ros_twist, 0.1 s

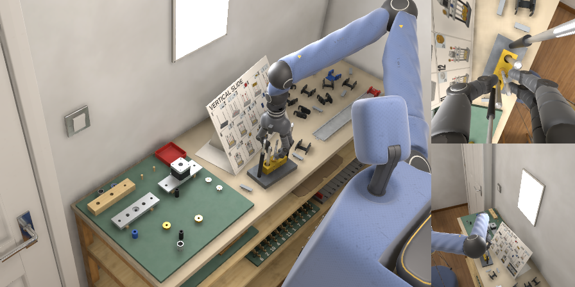R 555 -329 970, -7 -7 -100, -96 -25 8, 18, tips 0 -21 177, 15 19 178, -15 19 178. Base. Camera -219 916 2334, 47 -56 -68, -73 -69 6

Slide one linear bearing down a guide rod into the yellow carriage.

twist: {linear: {x: -0.003, y: 0.007, z: 0.203}, angular: {x: 0.00, y: 0.00, z: 0.00}}
gripper: {position: 0.027}
thumb: {thumb_x: 0.000, thumb_y: 0.000, thumb_z: 0.000}
index: {index_x: 0.000, index_y: 0.000, index_z: 0.000}
middle: {middle_x: 0.000, middle_y: 0.000, middle_z: 0.000}
cmd_vel: {linear: {x: 0.000, y: 0.000}, angular: {z: 0.00}}
